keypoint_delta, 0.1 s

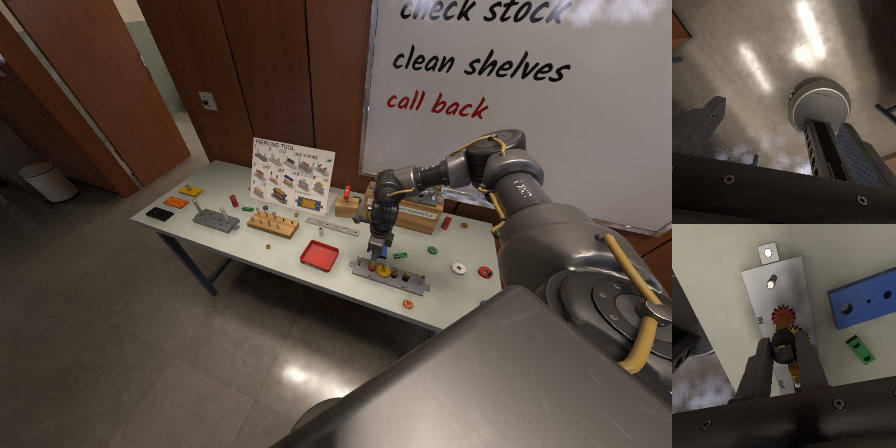R 139 647 475, 0 100 0, 36 0 93, 23. L -573 282 86, 0 100 0, 88 0 47, 110. Base. Head -28 46. Camera 752, 0 72 70, 100 0 0

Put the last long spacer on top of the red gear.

R499508500503500509497500492 L500500500 B500500500
